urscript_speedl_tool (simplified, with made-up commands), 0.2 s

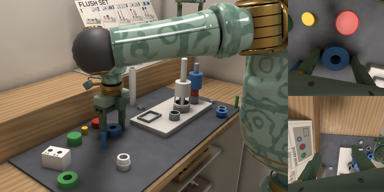R 183 184 1250, 0 100 0, 93 -1 -36, 68. L -93 457 852, 0 100 0, 61 0 79, 70. Base. Camera 483, 0 38 93, 100 -1 0

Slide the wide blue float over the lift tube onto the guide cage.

right: speedl(in_tool([0.000, 0.000, 0.000, 0.00, 0.00, 0.00]), a=5)
right: rq_move(97)
left: speedl(in_tool([0.001, -0.001, -0.002, 0.00, 0.00, 0.00]), a=5)
left: rq_move(206)
set_base([0.000, 0.000, 0.00])
